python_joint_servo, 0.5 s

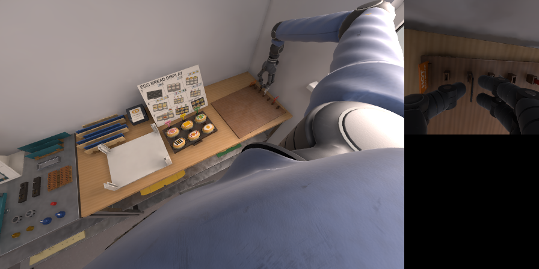R joints 88 70 -119 60 -67 14 -97, 634 -902 100, -8 1 -100, -100 0 8, 16, tips 0 -20 177, 15 19 178, -15 19 178. Torso joints 916. Base. Head -31 60. Camera 114 -46 864, 43 -25 -87, -51 -86 0
arm.servo_j([1.536, 1.214, -2.080, 1.043, -1.164, 0.244, -1.696])
arm.gripper.move(0.016)
arm.move_thumb(0.000, -0.020, 0.177)
arm.move_index(0.015, 0.019, 0.178)
arm.move_middle(-0.015, 0.019, 0.178)
torso.move(0.916)
base.move(0.000, 0.000, 0.000)
head.move(-0.535, 1.049)

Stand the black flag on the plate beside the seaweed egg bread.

arm.servo_j([1.527, 1.214, -2.079, 1.043, -1.153, 0.244, -1.694])
arm.gripper.move(0.007)
arm.move_thumb(0.000, -0.015, 0.177)
arm.move_index(0.015, 0.014, 0.178)
arm.move_middle(-0.015, 0.015, 0.178)
